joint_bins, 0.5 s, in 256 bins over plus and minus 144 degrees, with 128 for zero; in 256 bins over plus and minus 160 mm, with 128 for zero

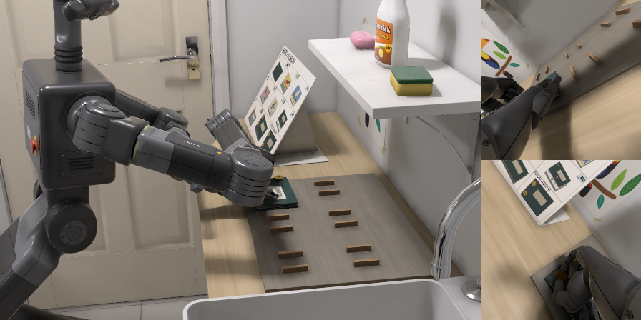R joints 75 36 -82 116 37 -81 73, 481 -80 802, -1 0 -100, 99 13 -1, 9, tips 17 29 107, 18 63 108, 7 44 64, -10 41 57, -21 41 52. L joints 65 -7 -94 100 9 -97 89, 383 -179 769, 22 -5 -98, -95 20 -22, 29, tips 56 -104 74, 26 -144 96, 4 -153 102, -18 -145 97, -40 -123 85. Torso joints 216. Base. Camera -217 -1505 1560, 38 83 -40, 90 -43 -3

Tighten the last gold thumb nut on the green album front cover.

126 119 130 123 126 108 149 0 128 129 127 128 128 128 128 129 127 128 129 127 128 128 128 128 128 128 128 128 128 128 39 128 128 128 128 128 128 128 128 128 128 128 128 128 128 128 128 128 128 128
